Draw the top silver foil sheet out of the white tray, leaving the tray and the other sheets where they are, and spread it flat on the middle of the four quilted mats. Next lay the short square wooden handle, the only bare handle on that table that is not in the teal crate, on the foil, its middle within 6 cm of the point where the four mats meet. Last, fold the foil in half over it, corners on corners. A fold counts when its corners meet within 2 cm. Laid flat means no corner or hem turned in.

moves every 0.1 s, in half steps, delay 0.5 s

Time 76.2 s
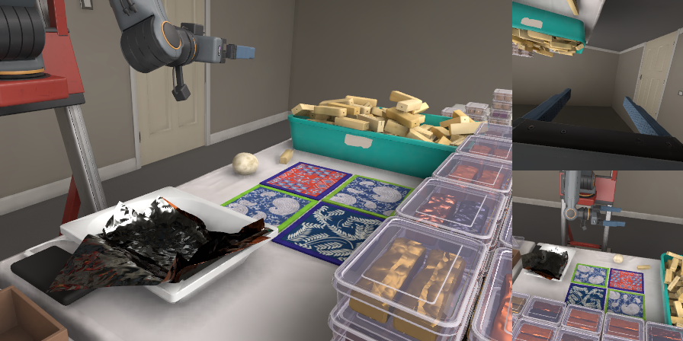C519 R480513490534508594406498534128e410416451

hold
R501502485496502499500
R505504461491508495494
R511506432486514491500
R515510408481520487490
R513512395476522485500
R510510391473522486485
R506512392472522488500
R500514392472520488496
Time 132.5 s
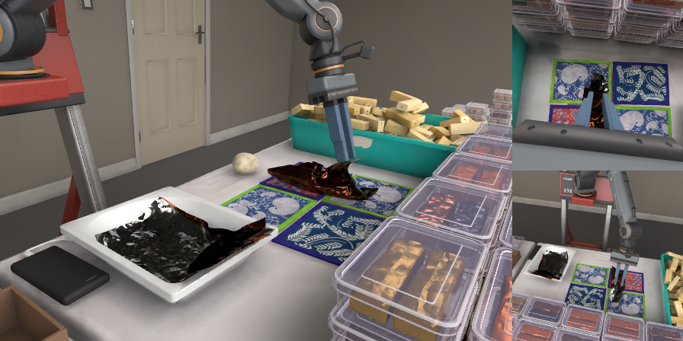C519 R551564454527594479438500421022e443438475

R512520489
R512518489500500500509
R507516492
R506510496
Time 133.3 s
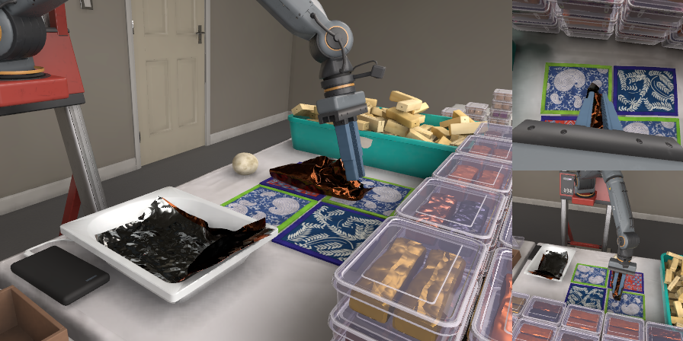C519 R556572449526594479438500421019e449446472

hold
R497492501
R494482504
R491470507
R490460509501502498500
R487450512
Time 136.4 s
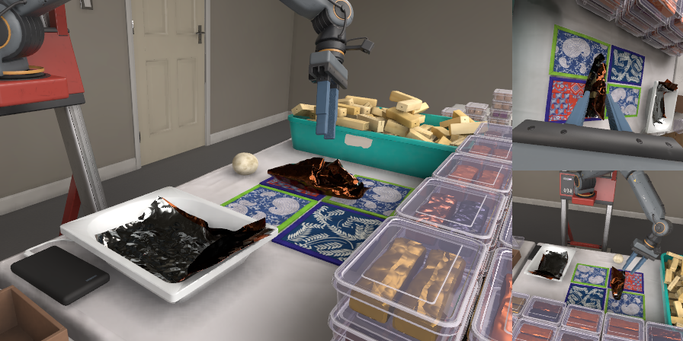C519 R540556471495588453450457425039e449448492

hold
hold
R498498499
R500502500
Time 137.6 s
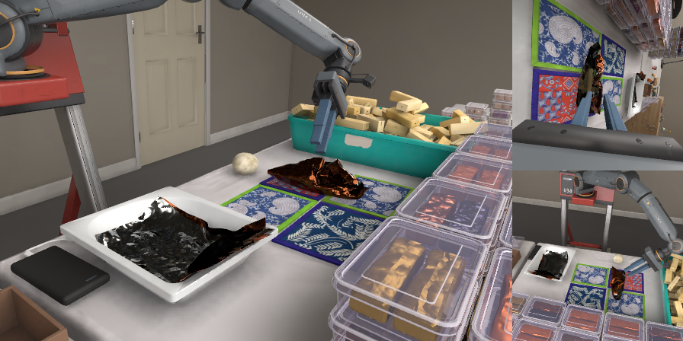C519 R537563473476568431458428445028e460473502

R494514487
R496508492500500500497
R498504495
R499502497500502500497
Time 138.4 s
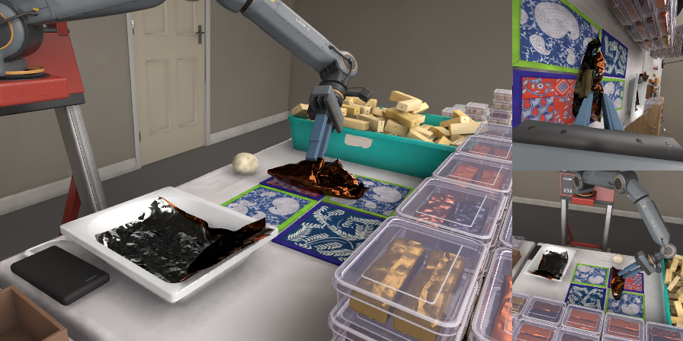C519 R534571466476567430457428446022e460472499

hold
R500500500500500500497
hold
R500498500500500500497
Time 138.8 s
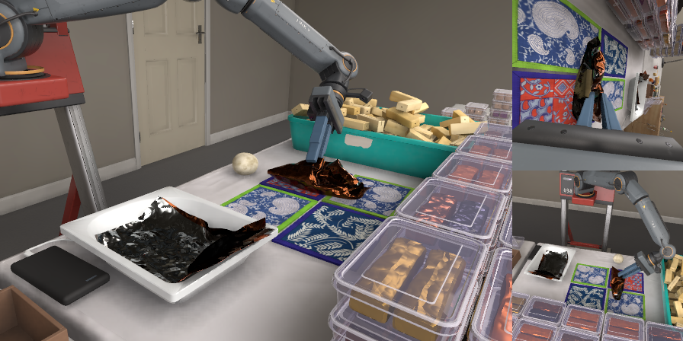C519 R534571466475567430457428446016e460473499

hold
R500500500500500500497
hold
hold
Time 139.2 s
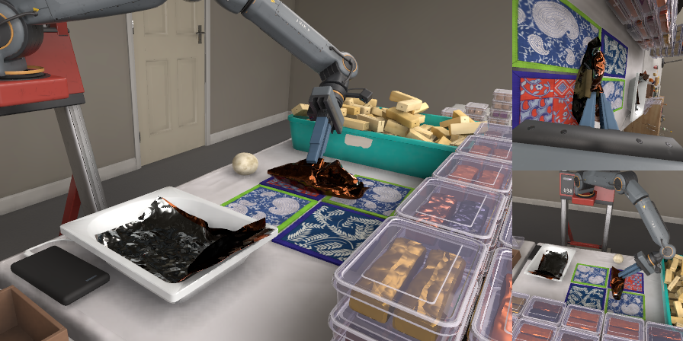C519 R534571466475567430457428446009e460473499

hold
hold
R498492495506500494507
R495486490512500489500
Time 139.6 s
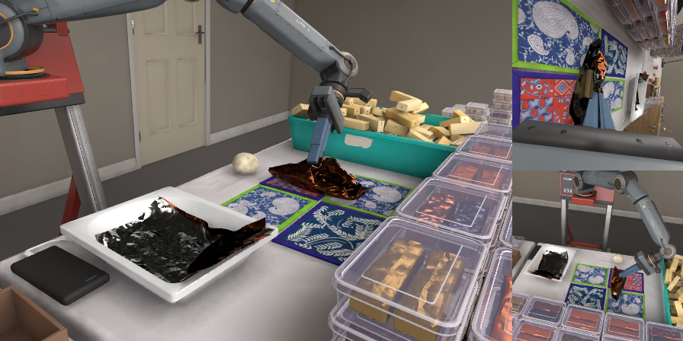C519 R534571466475567430457428446002e460473499

R489478483520500486500
R486478478526498481500
R487476476526500479500
R488482479526500479500
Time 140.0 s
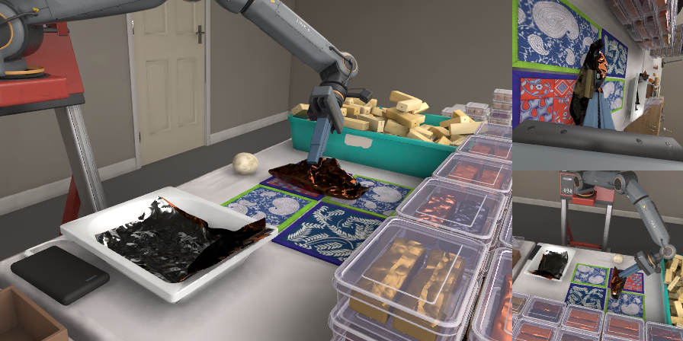C519 R534571466475567430457428446002e460473499

R488486479526500479500
R486486478526500479500
R486492478528500480500
R486492478528500480500
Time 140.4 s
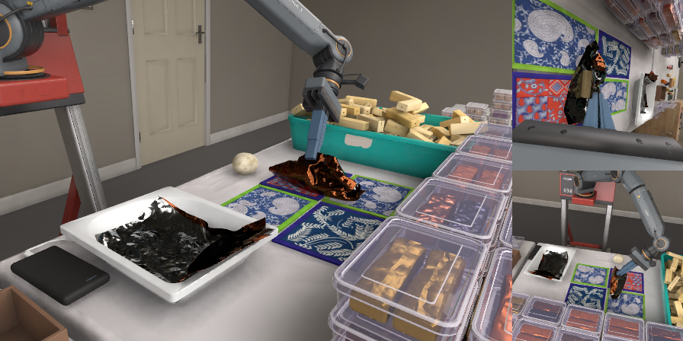C519 R532567462484578440450441436002e454456493

R488494479528500480500
R488498479527502478500
R486500478527502478500
R486500478526500479500
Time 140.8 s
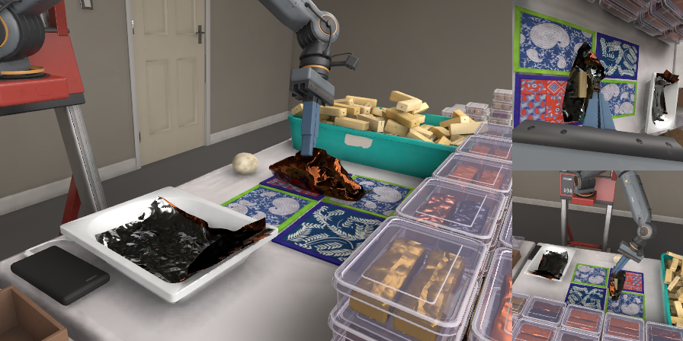C519 R530563458497590456443463427002e444440484

R489500483522498484500
R494500487515500488500
R498500493508500494500
hold
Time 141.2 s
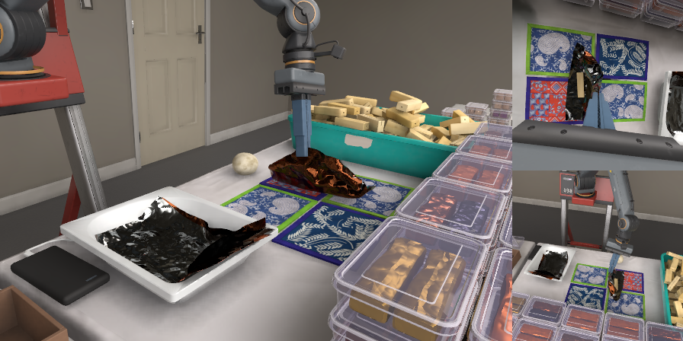C519 R527562453512596476439489422002e434429475

R500500500500500500500
R499500502
hold
hold
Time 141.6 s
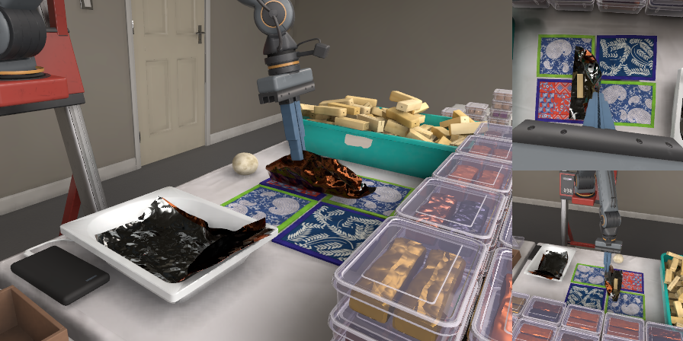C519 R525562449525597492439509422002e428424468

hold
R496504494506500496500
R489510488512500489500
R486514480520500486500
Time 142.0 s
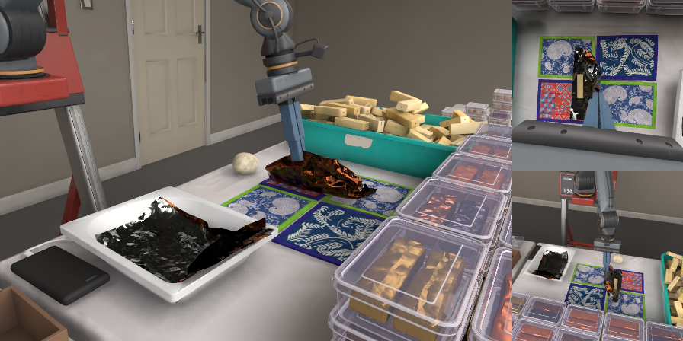C519 R525562449526596493439511422002e428424468

R483516475523500483500
R484518473524500481500
R484520478524500481500
R486524478521500482500
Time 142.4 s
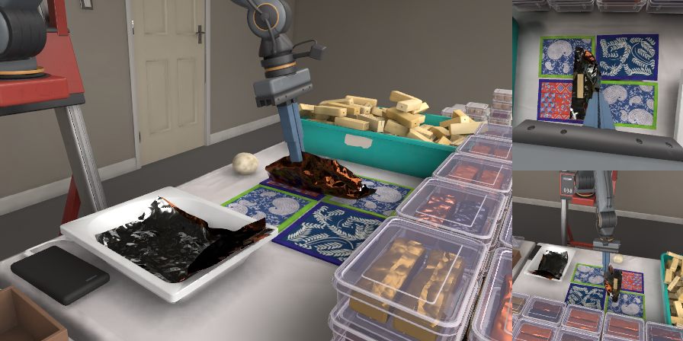C519 R524563448528596496439514422002e427424467

R489526477521500482500
R490530480521500482500
R490536480519500483500
R493534485513500486500
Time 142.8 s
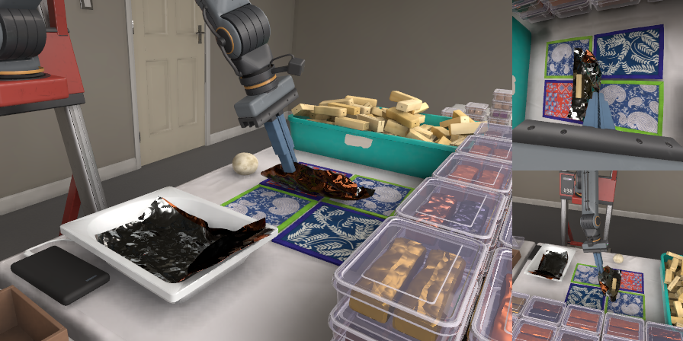C519 R520567442540591512442535426002e425423459

R496526488510500491500
R498516493506500496500
R499508497
hold
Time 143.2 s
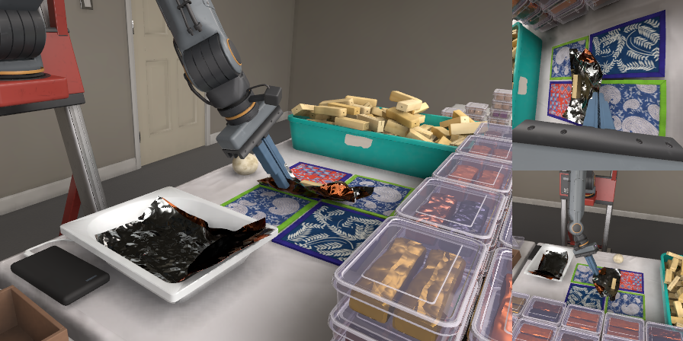C519 R517574437551582526447553434002e426428448

hold
hold
R500500500500500500512
hold
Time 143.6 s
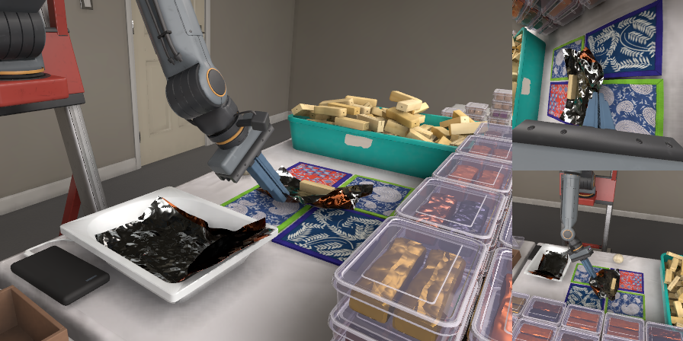C519 R516579435555577531451560437002e429434441

hold
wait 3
R498498499
R494492498
R491484495
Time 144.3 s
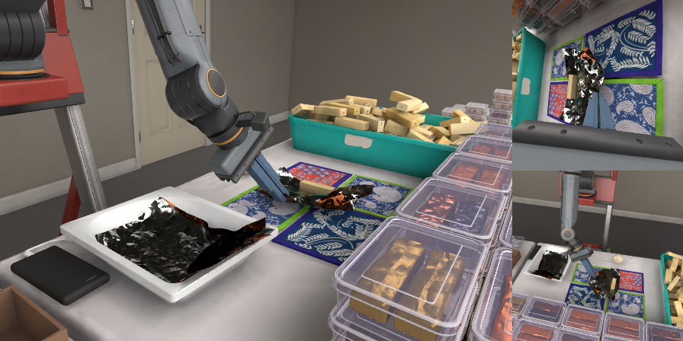C519 R516579435555577531451560437010e429434441

R488472492497498501500
R484464492495496502500
R491456497487490508500
R499454502481482512497
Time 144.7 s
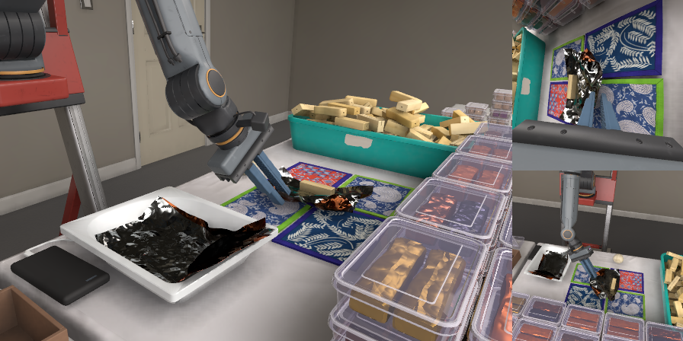C519 R515579435555577531451560437014e429434441

R509458505476478515500
R516466503474480514500
R523474506473480512500
R527480507471480511500
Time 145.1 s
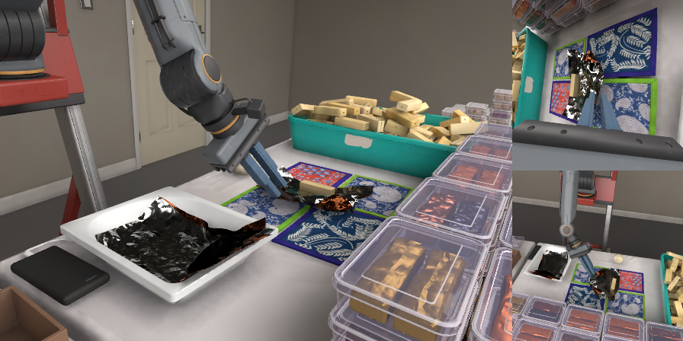C519 R513573434554578530451559435014e424429442

R535484510470482508497
R540488512470482507500
R548494515469482504500
R552496516470482502500
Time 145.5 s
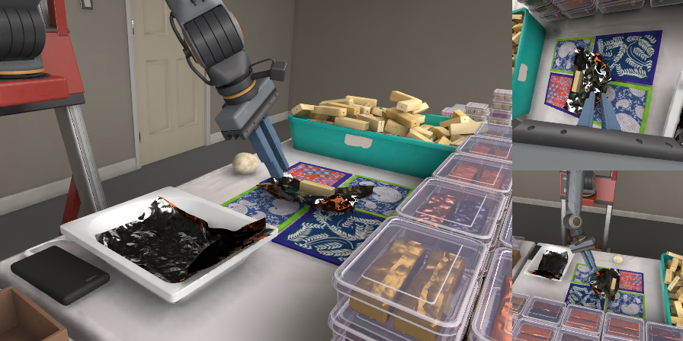C519 R515564434542588522457541420014e421423450

R546498514474486502500
R535500508481492500500
R520500505492496499500
R504500501498498499500
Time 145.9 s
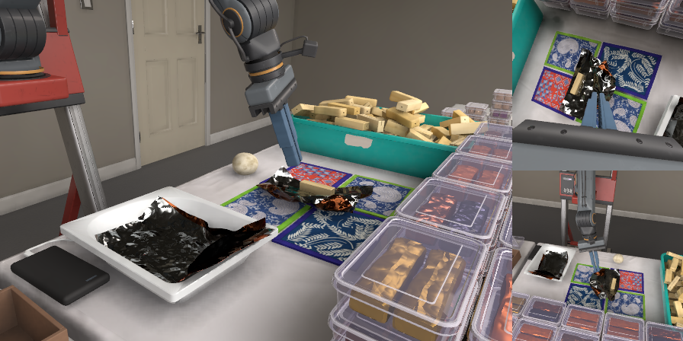C519 R522560437534594508467519407005e424423458

hold
hold
R494502506502504507503
R488504515502510513506
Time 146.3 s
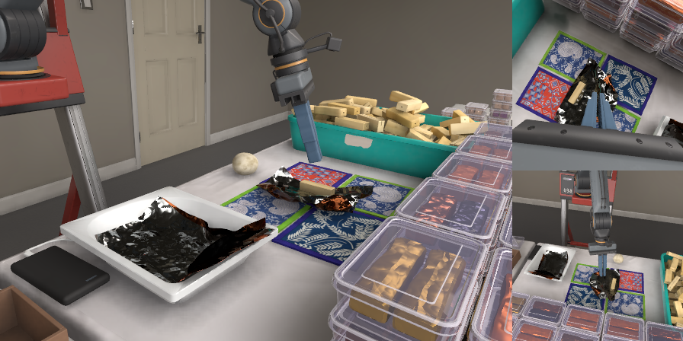C519 R533560440533594493477501403005e429426464

R483506524503514522500
R477508528505518529503
R477510528502520530500
R477510528500520530504
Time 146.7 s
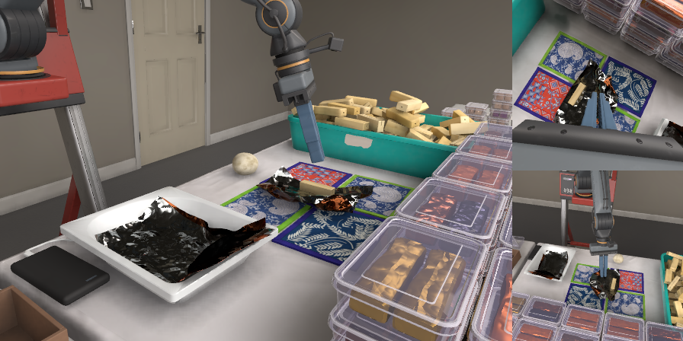C519 R533560440533594492478500402005e429426464

R479510524496522530500
R480510521494522530504
R481510517490522528500
R483510513488522528503
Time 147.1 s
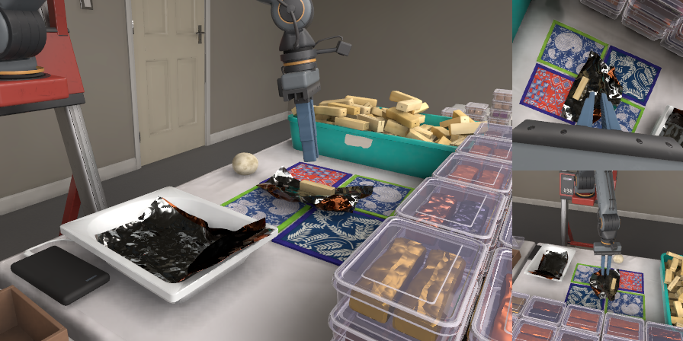C519 R529561445517598492468498405015e433429466

R484510516486522527500
R485512512484522526503
R488512511483520524500
R487512506481520523504
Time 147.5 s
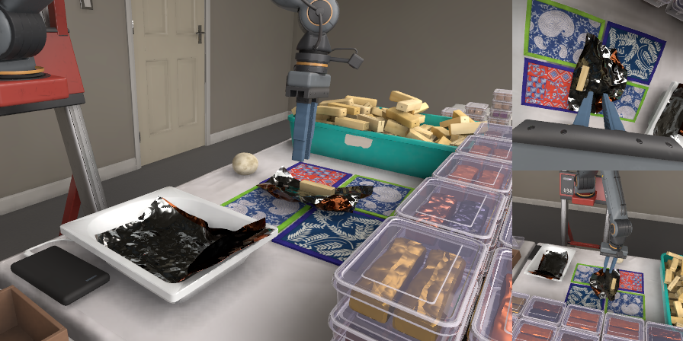C519 R525563450493599489454487412023e441436470

R489510507478522520500
R490512505476522519503
R490512503476520519500
R493514502477520517503
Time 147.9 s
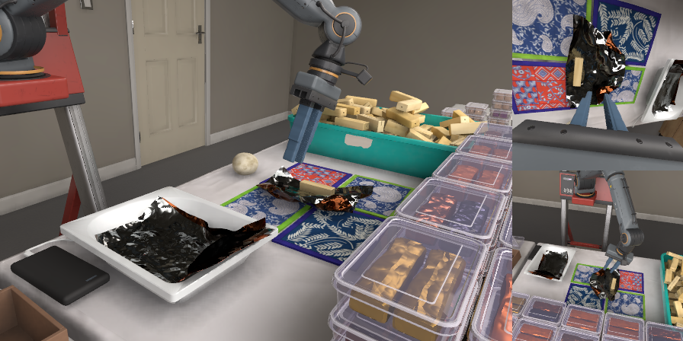C519 R521566453471594482445468423029e450448473

R493512502476520515500
R494512500474520514500
R496512501479516512500
R496508501486512510500
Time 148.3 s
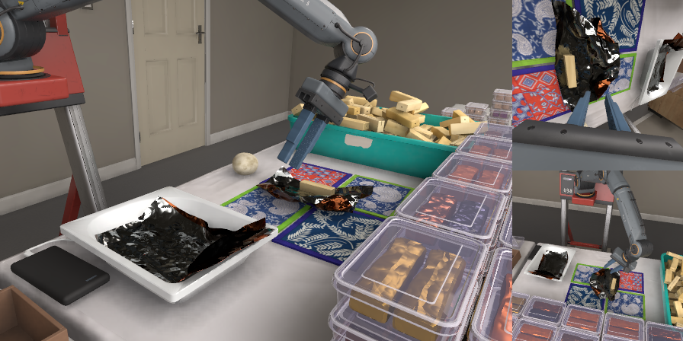C519 R519568455453584474440447440036e457461477

R496502501492506506500
R498502499497502501500
hold
hold
